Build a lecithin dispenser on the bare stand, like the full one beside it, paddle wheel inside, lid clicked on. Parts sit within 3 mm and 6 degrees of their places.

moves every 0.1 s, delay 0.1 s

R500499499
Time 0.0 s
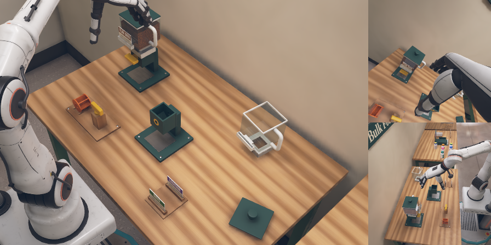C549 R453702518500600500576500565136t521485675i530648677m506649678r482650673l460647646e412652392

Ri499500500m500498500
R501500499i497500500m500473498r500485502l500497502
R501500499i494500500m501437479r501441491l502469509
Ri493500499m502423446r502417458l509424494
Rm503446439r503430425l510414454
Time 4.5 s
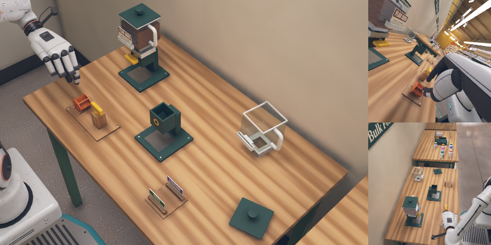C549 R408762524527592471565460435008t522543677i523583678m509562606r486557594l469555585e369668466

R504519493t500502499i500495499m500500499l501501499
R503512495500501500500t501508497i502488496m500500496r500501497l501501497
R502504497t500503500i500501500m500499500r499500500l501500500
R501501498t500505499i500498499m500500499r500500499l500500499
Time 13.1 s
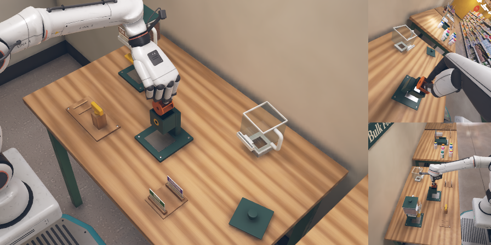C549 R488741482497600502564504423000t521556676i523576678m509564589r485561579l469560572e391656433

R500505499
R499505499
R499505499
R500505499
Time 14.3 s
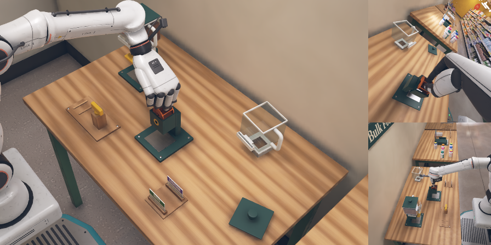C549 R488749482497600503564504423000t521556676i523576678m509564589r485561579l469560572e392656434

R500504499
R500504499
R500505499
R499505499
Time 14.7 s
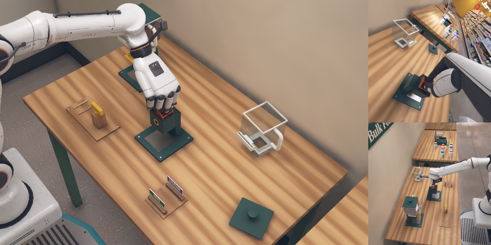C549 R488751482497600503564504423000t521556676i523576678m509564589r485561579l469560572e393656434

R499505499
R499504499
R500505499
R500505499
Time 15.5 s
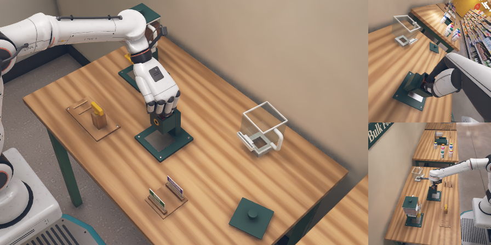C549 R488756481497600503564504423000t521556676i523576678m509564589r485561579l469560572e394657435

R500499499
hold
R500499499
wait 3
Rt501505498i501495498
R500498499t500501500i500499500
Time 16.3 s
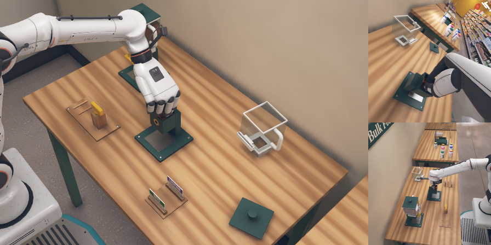C549 R488756482497600503564504423000t521556676i523576678m509564589r485561579l469560572e394657435

Rt500499500i500501500
Rt500498500i500501500
Rt500498500i500502500
Rt500497500i499503500
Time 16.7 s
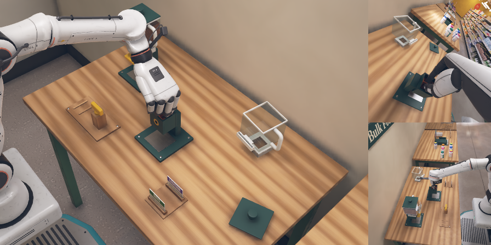C549 R489756481497600503564504423000t521554676i523577678m509564589r485561579l469560572e394657435

Rt500496500i499504500
Ri499505500
Rt500499500i499505500
Ri499506501r501500500l499500500
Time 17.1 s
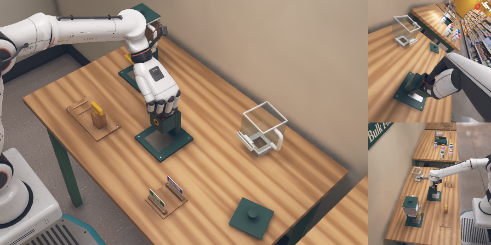C549 R488756482497600503564504423000t521552676i523577677m509564589r485561579l469560572e394657435

R499498499
R499496498i499507502
R499490499
R499481499i499506501r499500500l501500500
R495476501498496501500i499503500m500499502r499499501l501499501
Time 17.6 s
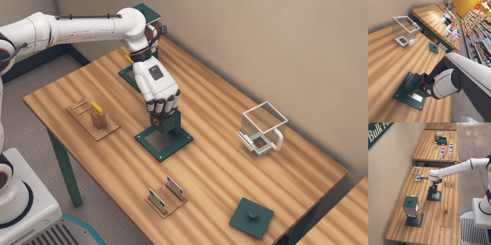C549 R488754481497600503564504423001t521551676i523582678m509564589r486561579l467559572e393657435

R486479504494489501500i500499500m500497505r499499505l502496504
R475486509489481500500m500496508r500498505l501499504
R463496513484473500500t500499501m500499510r500497509l501498508
R456502515481467500500m499500507r500499506l501499506
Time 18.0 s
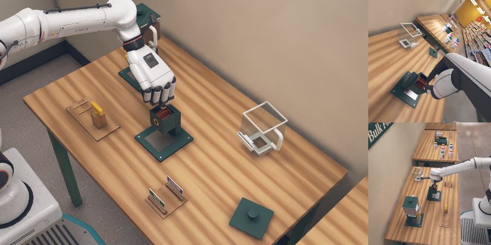C549 R483745483496600494575499434000t521551676i522584678m509561594r486559583l469557575e388655432

R452505515480465500500m499500505r500500505l501500503
R451506514480465501500m499500503r500500503l501500502
R451507514481466501500m500500503r500500503l501500502
R451506514481466501500m500501503r500500503
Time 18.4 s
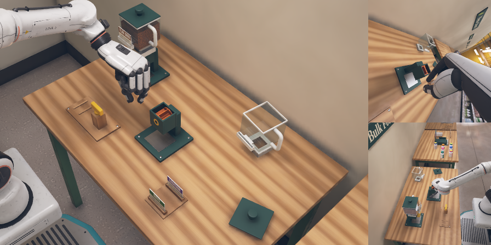C549 R463747488507593465597485481000t521550677i523583678m508560602r486558590l469556581e379653428

R449506513481465502500r500499502l500500502
R450507512481466502500
R453508511481467502500
R459511509483471502500l501500501
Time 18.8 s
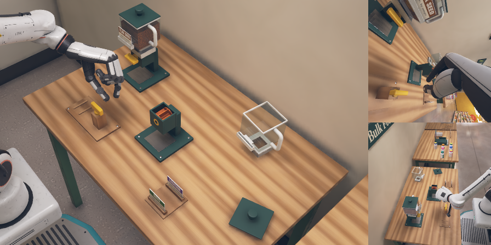C549 R444748494531580448593488536001t521550677i523583678m508561605r486557593l469556584e373652422

R471516505489479502500
R483519502494488502500
R493517500
R499512499500500502500
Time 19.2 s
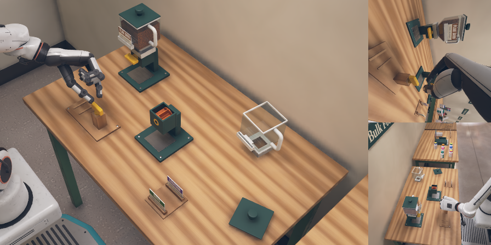C549 R431754497549569446575499566001t521550677i523583678m508561605r486557594l470556585e371651420

R501506499
R501502499
hold
hold
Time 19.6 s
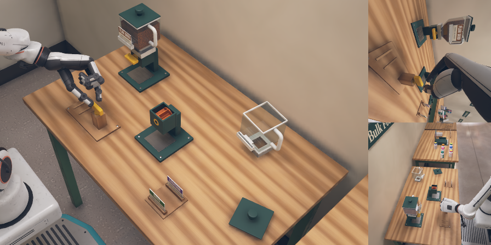C549 R430758497548569446575500567001t521550677i523583678m508561605r486557594l470556585e372651421

hold
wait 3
R501502499t500496500i499504500
R501506499501500501500
R501512499
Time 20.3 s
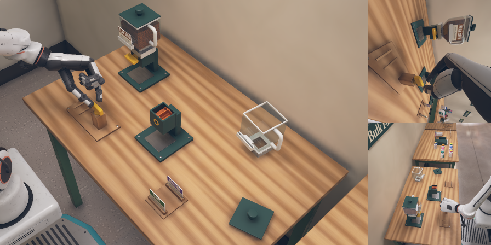C549 R431758497548570446575500566003t521548677i522584678m508562605r486557594l470556585e372651422

R502517499501499501500t501498500
R501517500501499500500
R501514499
R500509499
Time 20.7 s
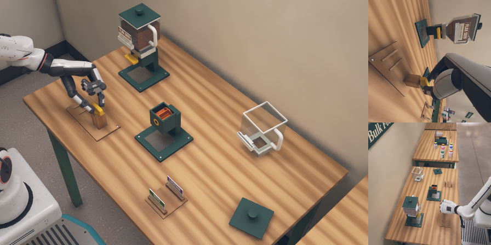C549 R431765497547571447574500567007t521546677i522586678m509562605r486557594l470556585e372652425

R500504499
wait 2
Ri500501500
hold
Rt500504500i501498500
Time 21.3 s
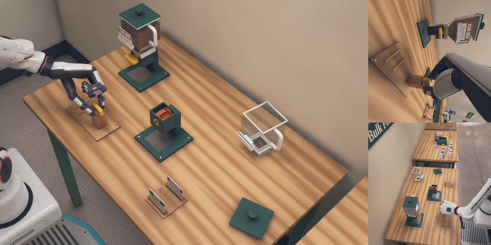C549 R431767497548571448574500567007t521546677i522586678m509562605r486557594l470556585e372652427

Rt500506500i501496500
Rt500506500
Rt500505500i500496500
Rt500504499i500497499
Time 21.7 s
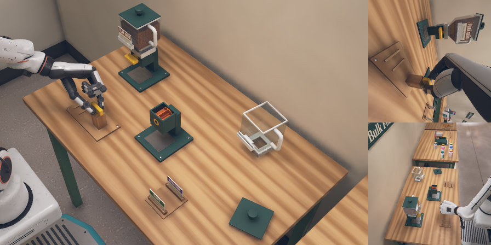C549 R431767497548571448574500567001t522550677i523583678m508561605r486557594l470556585e372652427

Rt501510496i501490496m500500497r500501497l500500497
Rt501517494i502484494m500500495r500500496
Rt502518494i503483494r500500496l501501496
Rm500500495r500500496l501501496
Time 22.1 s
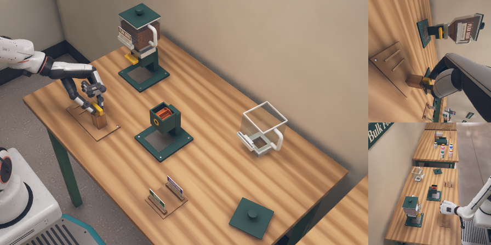C549 R431767497547571448574500567000t521552676i523581677m509562602r486557591l470556582e372652427

Rt502518494m500500496r500500496
Rm500500496r500501496l500501497
Rm500500496r500501496l500501497
Rm500500496r500501496l500501497
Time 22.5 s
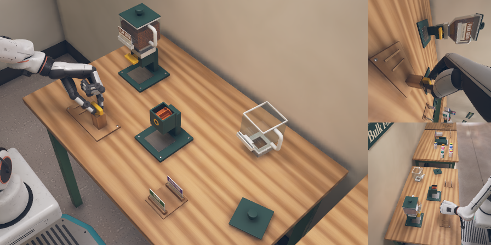C549 R431767497548571448574499567000t522552676i524582678m509562597r486557586l470557577e372652427

Rm500500496r500501496l500501497
R500497499m500500496r500501497l500501497
R500493499
R500484499m500501497r499502498l500501498
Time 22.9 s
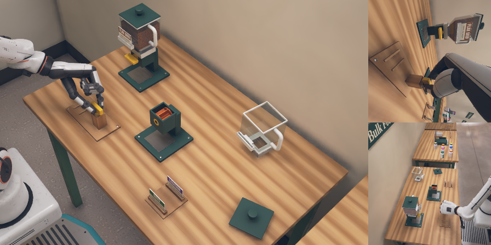C549 R431767497548571448574500567000t522552676i524582678m509562591r486558581l469559574e372652426

R501476499
R501469500
R501466499500501501500
R502466498502503503500
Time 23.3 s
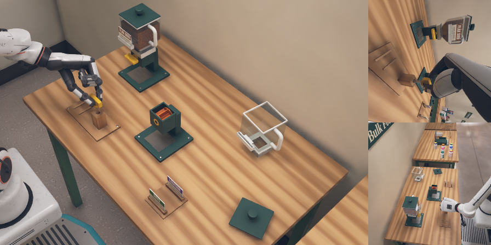C549 R431756497547571448574499567000t522552676i524582678m509563589r486560580l469560572e372651420

R504472496504506505500
R508480493506512510500
R512489490509518515500
R516495487511521518500
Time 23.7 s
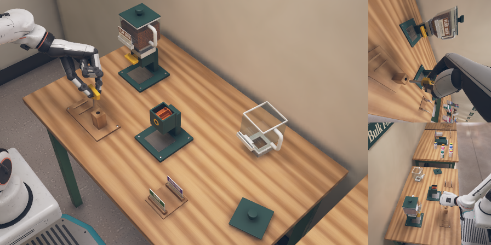C549 R432746495532580449582504557000t522552676i524582678m509563589r486560580l469560572e371651412

R516499485512522519500
R516502485513522519500
R516504484513522518500
R515505484512521518500
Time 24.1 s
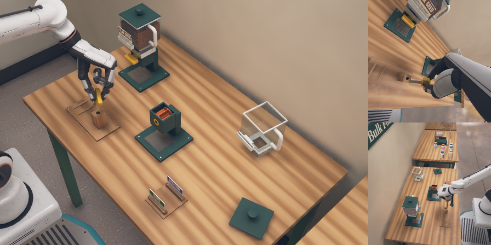C549 R437747490491592461593522530000t522552676i524582678m509563589r486560580l469560572e370651411

R515506483512521518500
R515508482512522519500
R515508482512522519500
R514509482512522518500
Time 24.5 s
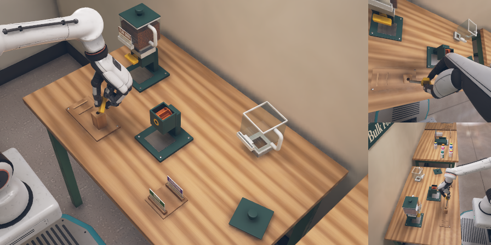C549 R441750484455589487589546506000t521552676i524582678m509563589r486560580l469560572e371651413

R513509481512522518500
R512509481512522518500
R512509481512521518500
R511510481511521518500
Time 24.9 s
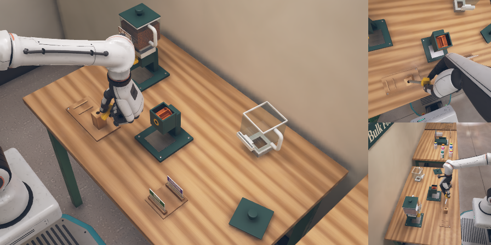C549 R446753478434572521572569490000t521552676i524582678m509563589r486560580l469560572e376651417

R511510481511522519500
R509510482512522519500
R508510482512521518500
R507511481511521518500
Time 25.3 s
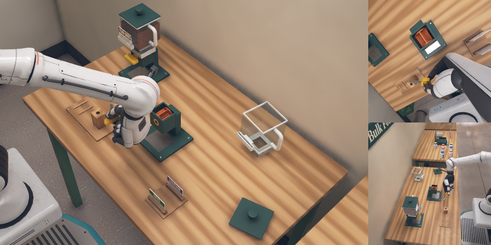C549 R450756472430545555545588486000t521552676i524582678m509563589r486560580l469560572e386652418

R507510482511521519500
R506510483512522519500
R505511483512522519500t503517495m500501500r500501499
R505510484512521519500
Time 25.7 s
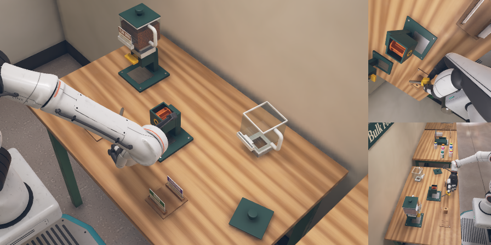C549 R454759466444513582514599493000t521552676i524582678m509563589r486560580l469560572e398655414

R504511485512521519500
R503510486512521519500
R503510487512522519500
R503509488512521519500
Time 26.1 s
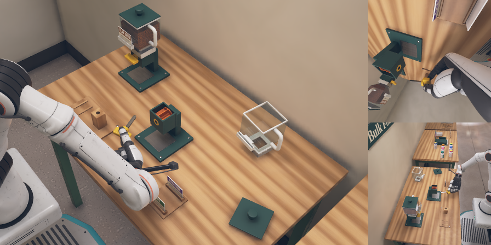C549 R457762460474484595486598513000t522553676i524582678m509564589r486561579l469560572e408659407

R503509490511520518500
R507506496509517515500
R510504502507512511500
R510502507503506506500
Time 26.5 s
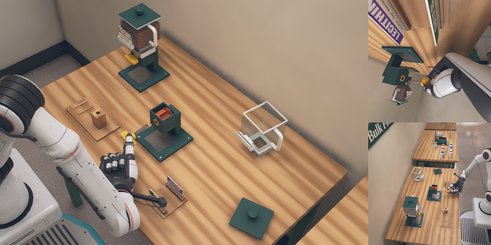C549 R462764457506466594469589534000t522553676i524582678m509564589r486561579l469560572e415664401

R508500508501502502500
R505499505
R502500502
hold
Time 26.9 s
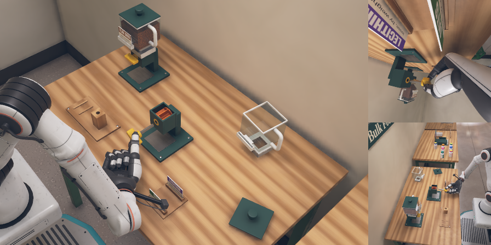C549 R466765460511464593467587537000t522553676i524582678m509564589r486561579l469560572e418666401

hold
R500499500
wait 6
R499499501
R500498502499500501500
R501497503498499502500
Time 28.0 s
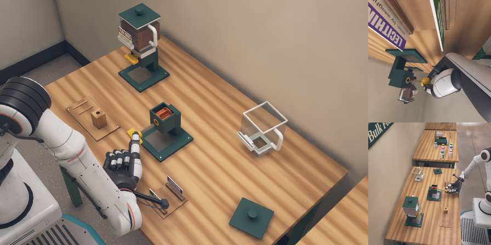C549 R466765460511465593467587537000t522553676i524582678m509564589r486561579l469560572e418666401

R502497504498498503500
R502498504498499502500
R503499504
R503499503
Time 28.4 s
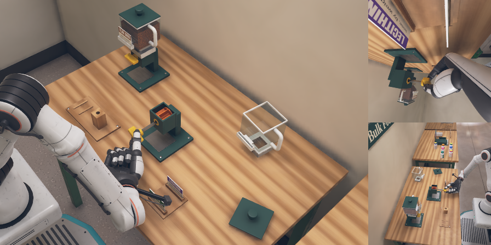C549 R467764461511468594464587534000t522553676i524582678m509564589r486561579l469560572e417665402

R503499503
R503499504
R504500504
R504500503
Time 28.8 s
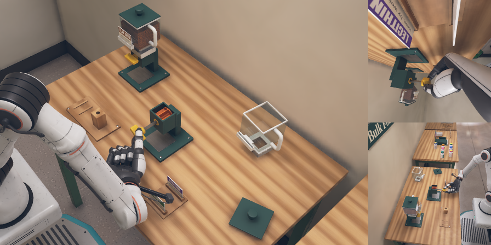C549 R468764463511468594464587534000t522553676i524582678m509564589r486561579l469560572e417665403

R503500503t504517494
R503499504
R503499504
R504499504
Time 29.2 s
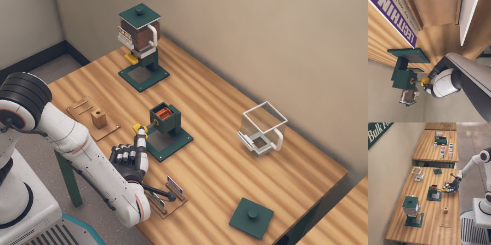C549 R470764464511468594464587534000t522553676i524582678m509564589r486561579l469560572e418665404

R504500504
R503500503
R503499503
R503499503
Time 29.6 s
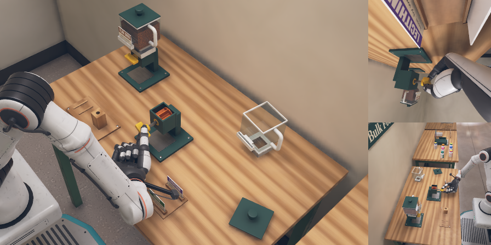C549 R472764466511468594464587534000t522553676i524582678m509564589r486561579l469560572e419666405

R504499504
R504499504
R503500504
R503500503
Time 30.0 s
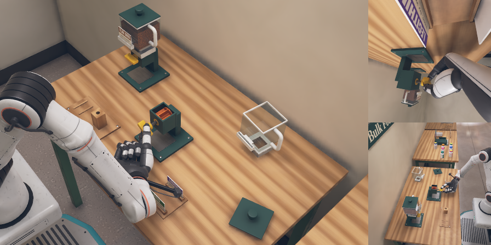C549 R474764468511468594464587534000t523553676i524582678m509564589r486561579l469560572e420666406

R503499503
R503499504
R503500504
R504500503
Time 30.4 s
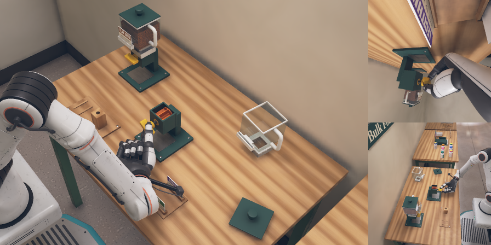C549 R475764469511468594464587534000t523553676i524582678m509564589r486561579l469560572e421667406

R504499503
R503499504
R503499504
R503499503
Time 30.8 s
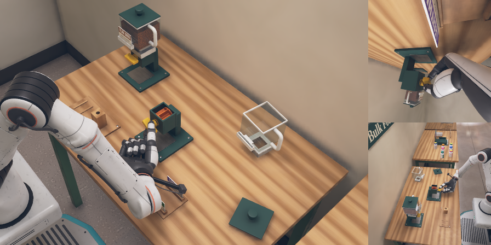C549 R477764471511468594464587534000t523553676i524582678m509564589r486561579l469560572e422667407

R502499502
R501500502
hold
R501499501
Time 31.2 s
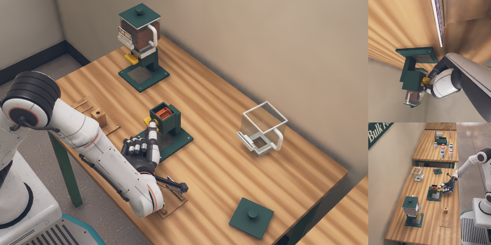C549 R478764472510468594464587534000t522553676i524582678m509564589r486561579l469560572e422668407

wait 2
R500498500496500497500t503513496i501486495
R500497499492500493500t503511497i501488496
R499496499487500489500t503510497i501489496
R499495498484500486500t503509497i501490497
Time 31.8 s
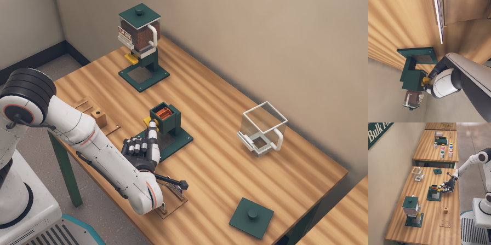C549 R478764471509473596468590529000t522552676i523582678m509564589r486561579l469560572e419665408

R499494499482500484500i501491497
R499495500481500484500t502508497
R499495500480500483500t502508498i501491497
R499495500482500484500i501492497
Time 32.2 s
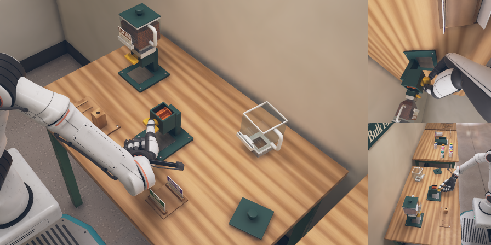C549 R478764471505496600490599504000t522552676i523582678m509564589r486561579l469560572e402657412

R499495500484501487500t502508498
R499496501487501490500
R499497501493500494500
Rt502507498i501492498
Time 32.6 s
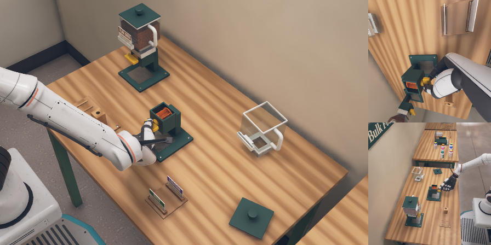C549 R478763471507519598511598481000t522552676i523582677m509564589r486561579l469560572e386652414

hold
hold
R500501499503500503500
R500502499507500507500
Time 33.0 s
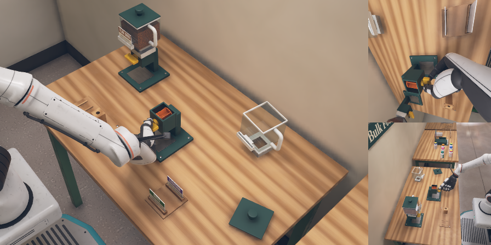C549 R478763471507520598513597479000t522552676i523583678m509564589r486561579l469560572e385652414

R501502500510500509500
R501502500511500510500
R500502500511500509500
R500502500509500507500
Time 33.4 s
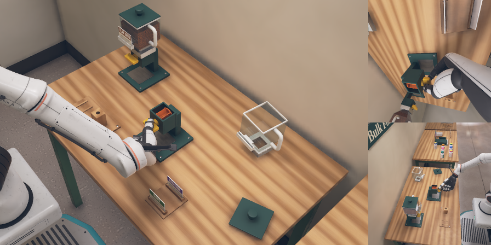C549 R478763472506509599500600491000t522552676i523583678m509564589r486561579l469560572e394654413

R500501500505500504500
hold
Rt501507498
hold
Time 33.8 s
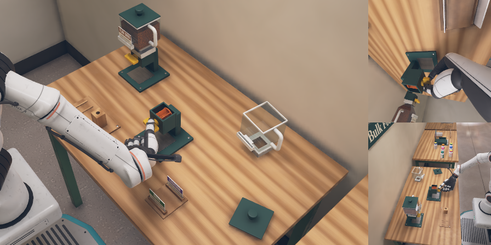C549 R478763472505500600494600500000t522552676i523583678m509564589r486561579l469560572e400656412

hold
R499499500497500497500
R499498500494500495500
R499497500493500494500
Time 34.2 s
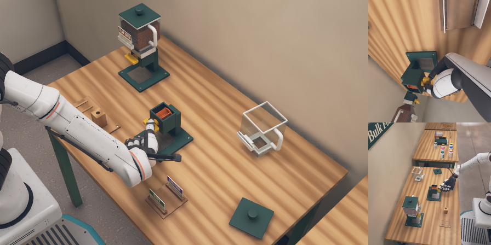C549 R478763472505502600495600498000t522552676i523583678m509564589r486561579l469560572e398655412

R499497500493500494500
hold
R500499500498500499500
hold
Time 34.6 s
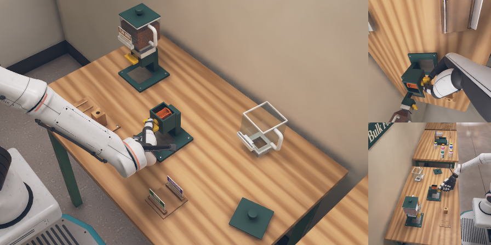C549 R478763472506510599503599490000t522552676i523583678m509564589r486561579l469560572e392654413

hold
Rt500505499i501493498
R500500501t500502499i500498499
Rt500499500i500501500
